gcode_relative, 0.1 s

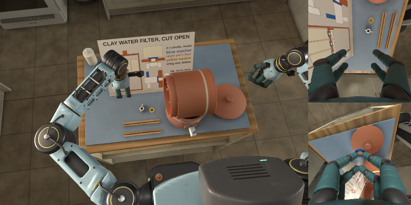R 480 -319 1036, 7 30 -95, -97 24 0, 7, tips 18 -10 130, 19 12 130, -19 4 131, -19 -7 130. L 504 238 1034, 1 -1 -100, -100 0 -1, 58, tips 19 37 131, 19 -37 131, -19 -37 131, -19 37 131. Base. Camera 116 150 1941, 32 -3 -95, -11 -99 0

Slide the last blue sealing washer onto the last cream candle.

T1 G91 G1 X-2.9 Y-2.6 Z5.5 A0.5 B-0.1 C1.1 S0.0
T2 G91 G1 X0.0 Y0.0 Z0.0 A0.0 B0.0 C0.0 S58.5
